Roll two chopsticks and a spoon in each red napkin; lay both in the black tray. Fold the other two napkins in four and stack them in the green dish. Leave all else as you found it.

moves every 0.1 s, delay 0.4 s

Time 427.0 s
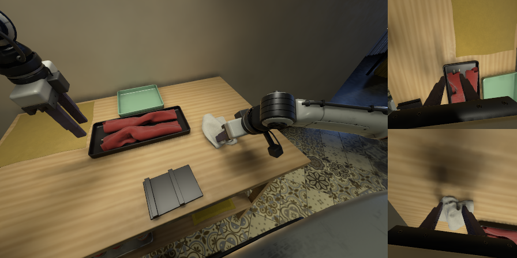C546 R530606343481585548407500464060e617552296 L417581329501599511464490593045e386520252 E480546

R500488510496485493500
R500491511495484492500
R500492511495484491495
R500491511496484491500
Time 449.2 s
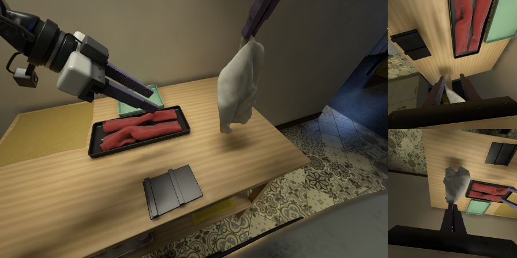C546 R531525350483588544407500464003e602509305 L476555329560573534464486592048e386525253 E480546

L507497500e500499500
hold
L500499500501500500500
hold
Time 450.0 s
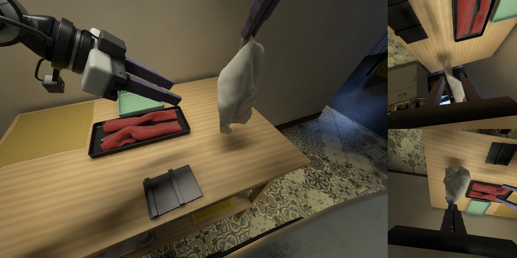C546 R531525350483588544407500464003e602509305 L489550328570562537464485592048e387527255 E480546

R500500500500487500500
R500500500500485500500
R499499500500484501500
R499499500500484501500
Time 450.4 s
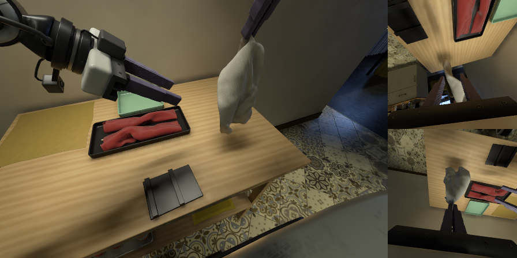C546 R531525350481588544409500459003e602510305 L489550328570562537464485592048e387527255 E480546

R500500500500484500500
R500500500501484500500
R500500500500484500500
R500500500500485500500
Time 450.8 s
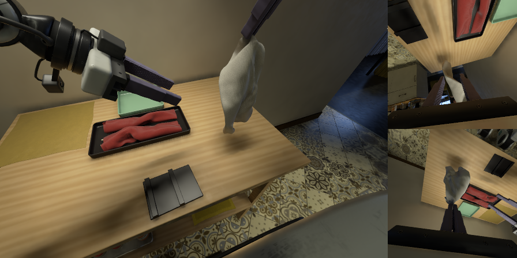C546 R531525350470588537422499437003e605514304 L489550328569562537464485592048e387527255 E480546

R500500499500484500500
R500500499500484500500
R500499499500484500500e499500500
R500500499501484500500
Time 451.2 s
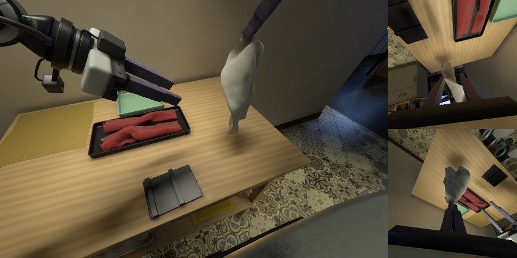C546 R531525350462588529440500420003e606516304 L489550328569562537464485592048e387527255 E480546

R500499499501484500500 L500500500
R501500499500484500500
R501500499500485500500
R501500499500485500500
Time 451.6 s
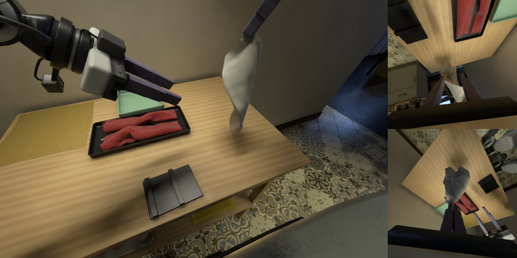C546 R531524350456588519461500408003e605516304 L489549328569562537464485592048e387526255 E480546

R501500499500486500500
R500500500500490500500
R500500499500494500500
R500500499500497500500
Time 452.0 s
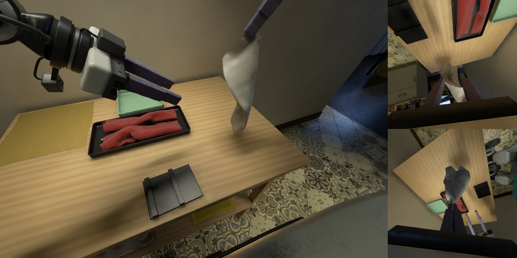C546 R531524349452588508484500401003e603517306 L489549328569562537464485592048e387526255 E480546

hold
hold
hold
hold
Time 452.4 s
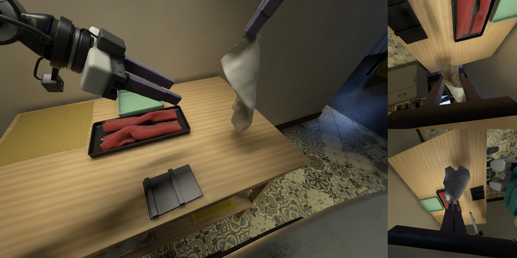C546 R531524349452588502494500400003e602517308 L489549328569562537464485592048e387526255 E480546

hold
hold
hold
hold
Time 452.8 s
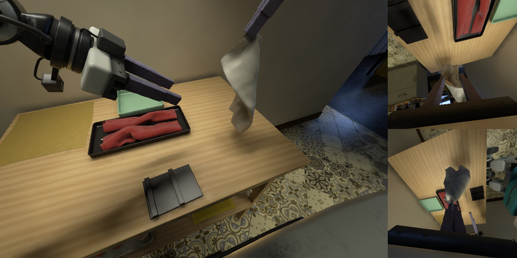C546 R531524349452588502494500400003e602517308 L489549328569562537464485592048e387526255 E480546

R500500500500499500500
hold
hold
hold
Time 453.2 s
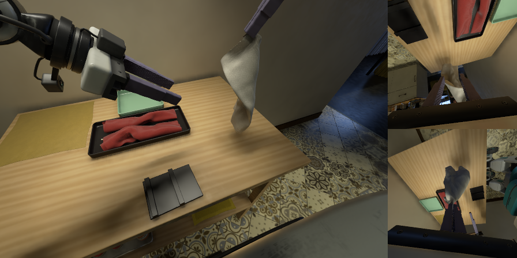C546 R531524349452588502494500400003e602517308 L489549328569562537464485592048e387526255 E480546

hold
hold
hold
hold
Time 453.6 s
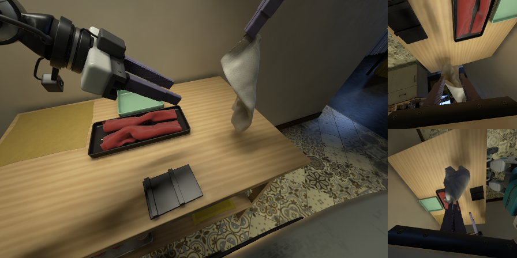C546 R531524349452588502495500400003e601517308 L489549328569562537464485592048e387526255 E480546

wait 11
R500500499500498500500 L501500500499501500500
R500501498501495499500 L502499501
R499501497501491499500 L503497501499502500500
R499501496500487499500 L504496501499503499500
R499502495500485499500e495493501 L505497501498503499500
R498502495501484499500e496490499 L505497501498503500503
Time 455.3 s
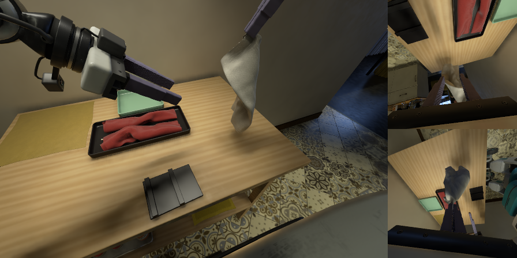C546 R532524349452588501497500400003e601517308 L489549328570562536465486593048e388526255 E480546

R499501495501484500500e495492500 L505496500498503500500
R499502495501485499500e494493501 L505496500498503499500
R499502495501485499500e494491501 L505496501499503499500
R499501494501484499500e493491501 L504496501499503500500
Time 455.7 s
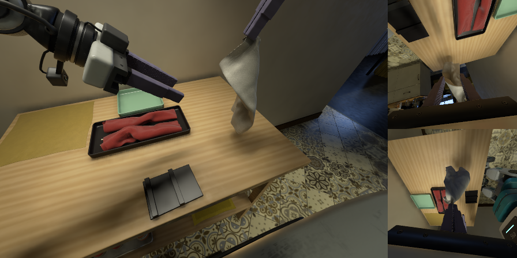C546 R531525347454589491520501402003e598514309 L491548329572562531469488594048e390526258 E480546

R500501495501484499500e492491500 L505496501498503500500
R500502496501485499500e492488499 L505496501498503499500
R499502495501485499500e493484497 L505496501498503499500
R499502494501484499500e492482496 L505496501498503499500
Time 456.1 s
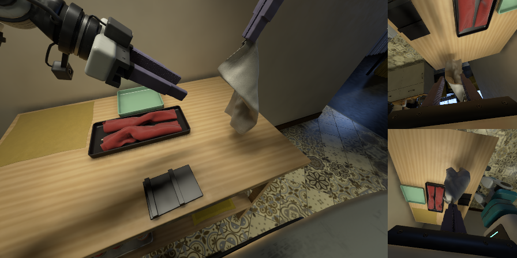C546 R531526344458589482542501409003e596511309 L493546329574562526473491596051e393527261 E480546

R500502495501484499500e491481495 L505497501498503500500
R500502496501484499500e489481495 L505497500498503500503
R500501496501485499500e488480495 L505496501499503499500
R499501495501485499500e487481494 L505496501499503499500
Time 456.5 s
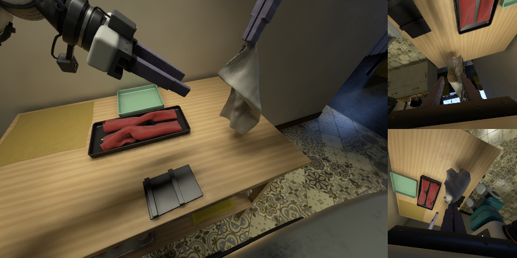C546 R530527342465590474563501422003e592505308 L495544330575562521478494597051e396526264 E480546

R499502496501484499500e486481493 L504496501498503500500
R500502496501484499500e484481493 L504496501498503500500
R500501496501485499500e484481493 L505496500498503499500
R500501496501486499500e484483493 L505496500498503499500
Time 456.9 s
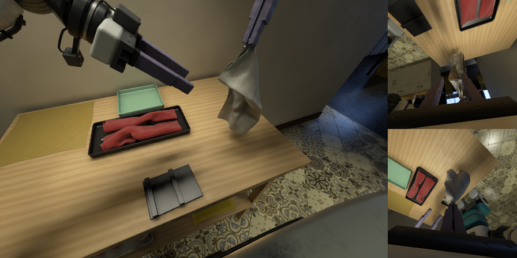C546 R530527340474591467579501439003e587496306 L497543330577562516483497598054e399526266 E480546

R501501498501489500500e487488495 L503497501499502500500
R501501499500493500500 L502499501
Re496496499
hold
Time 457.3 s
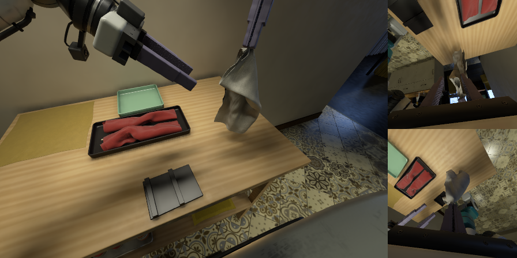C546 R530528339482591464590500456003e582490303 L499541330578562511487500599054e402526268 E480546

hold
hold
hold
hold
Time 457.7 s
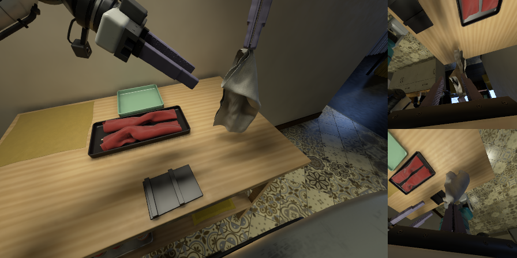C546 R530528338485591462593500464003e578487302 L500541330578562509488500599054e404525269 E480546

L500499500500501500500
hold
hold
hold
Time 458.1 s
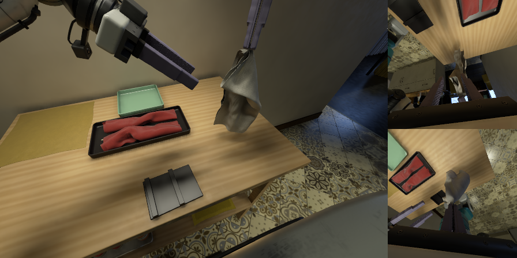C546 R530528338485591462593500464003e578487302 L500541330578562509488500599054e404525269 E480546

hold
hold
hold
hold
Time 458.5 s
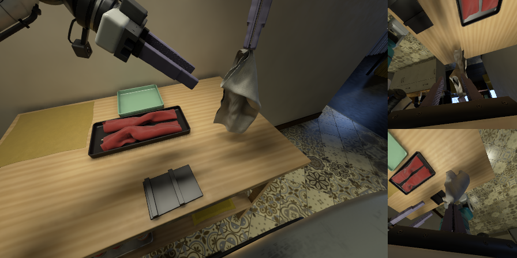C546 R530528338485591462593500464003e578487302 L500541330578562509489500599054e404525269 E480546

hold
L501501501500500499500
L503501501500500497497
L506502502500501494500
L508503502501502492500
L509503503501502491500
L509502503500502490500
L509502503500502490500
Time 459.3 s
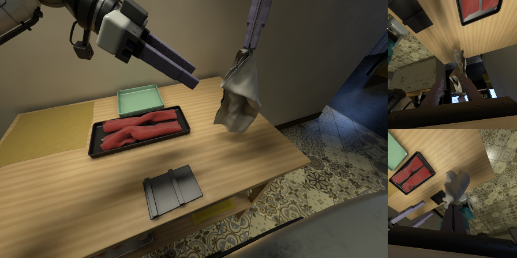C546 R530529338485591462593500464003e578487302 L501541331580560509489500599054e404528270 E480546

L509503503501501490500
L510503503501501490497
L509503503501502490495
L509503503501502491500
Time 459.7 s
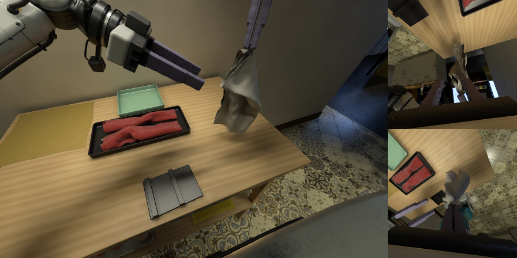C546 R530528338485591462593500464003e578487302 L504542332586550507492501600054e404534270 E480546

L509502503500502491500
L510502502500502491500
L512503502501502491500
L517504501501501494500
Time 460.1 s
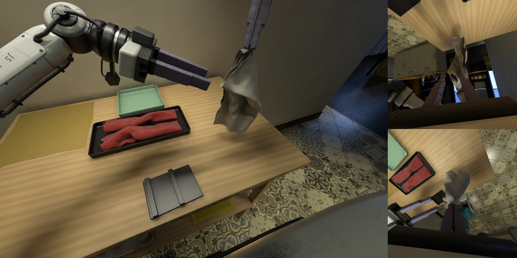C546 R530528338485591462593500464003e578487302 L509544333594535505495500600046e406545271 E480546

L520505501
L522505501
L521505501
L516504500
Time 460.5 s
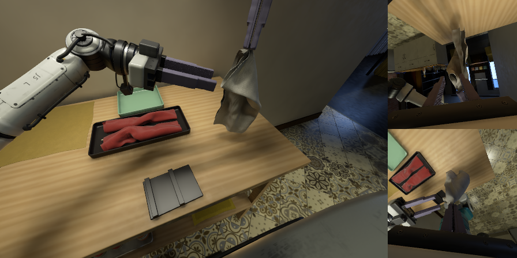C546 R530528338485591462593500464003e578487302 L514545334597522502498500600046e410552272 E480546

L510503500
L505501500
hold
hold
